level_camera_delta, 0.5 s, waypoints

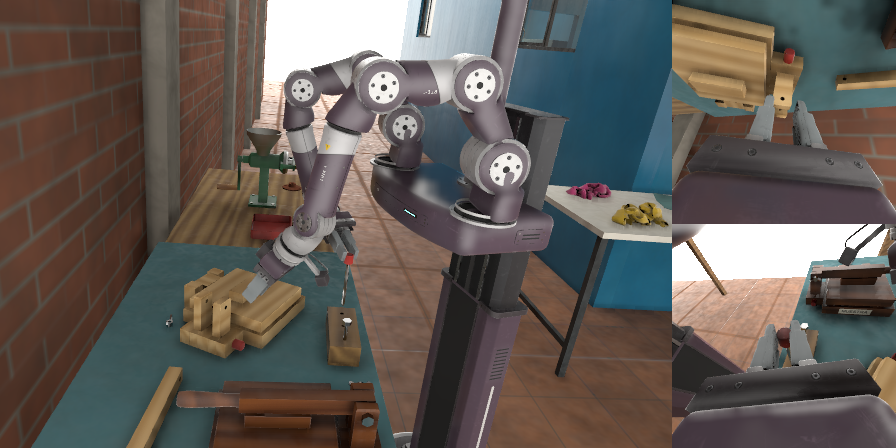R 78 472 1072, 40 34 -85, -91 0 -42, 20. L -117 518 931, -50 84 21, -40 0 -92, 29. Base. Camera 683, 4 35 94, 99 -10 0

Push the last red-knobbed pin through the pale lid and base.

R500485500499500499480 L500500500 B500500500
